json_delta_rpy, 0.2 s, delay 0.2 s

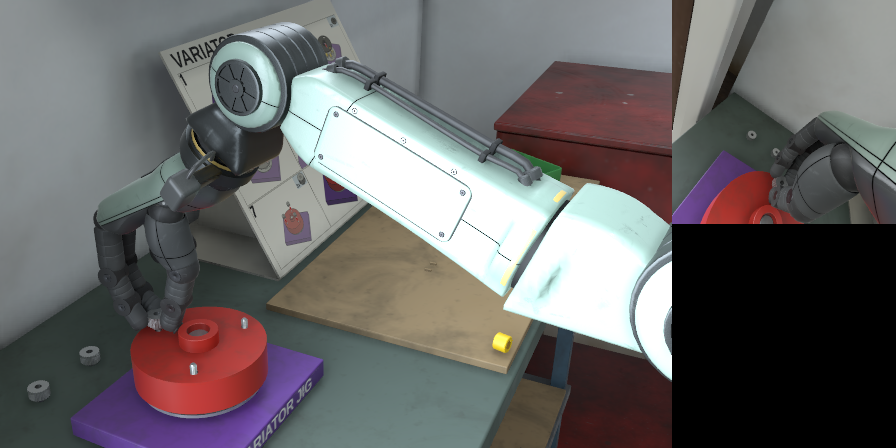R 679 -11 895, 0 -1 -100, 100 -2 0, 9, tips 20 42 149, 31 70 150, 8 71 150, -14 51 68. Camera 238 451 1278, 44 -79 -43, -88 -48 0

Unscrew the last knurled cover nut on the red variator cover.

{"arm": {"position": {"x": 0.1, "y": -0.6, "z": 0.1}, "rotation": {"roll": 0.0, "pitch": -0.2, "yaw": 14.6}, "grip": 0.00}}
